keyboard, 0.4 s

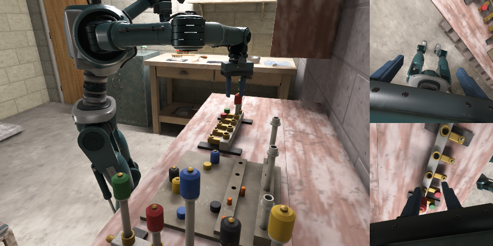R 191 277 911, 0 100 1, -98 0 -19, 42. L -90 68 1168, 0 100 0, 25 0 -97, 110. Base. Camera 458, 0 40 92, 100 0 0

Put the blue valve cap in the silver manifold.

R> a36 f20 s83
